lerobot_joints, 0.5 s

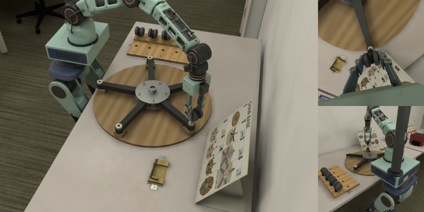R joints 14 59 -23 56 21 66 1, 635 -279 133, 3 -3 -100, 58 81 -1, 47. Torso joints 388. Base. Camera 724 -1263 1116, -17 69 -70, 97 25 1
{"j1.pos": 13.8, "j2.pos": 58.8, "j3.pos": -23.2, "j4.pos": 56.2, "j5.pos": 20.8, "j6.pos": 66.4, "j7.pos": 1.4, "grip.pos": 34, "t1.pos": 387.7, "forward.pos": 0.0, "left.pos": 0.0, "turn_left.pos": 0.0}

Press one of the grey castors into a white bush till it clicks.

{"j1.pos": 13.8, "j2.pos": 59.0, "j3.pos": -23.1, "j4.pos": 56.9, "j5.pos": 21.0, "j6.pos": 65.4, "j7.pos": 1.3, "grip.pos": 22, "t1.pos": 387.8, "forward.pos": -0.2, "left.pos": 0.1, "turn_left.pos": 0.0}
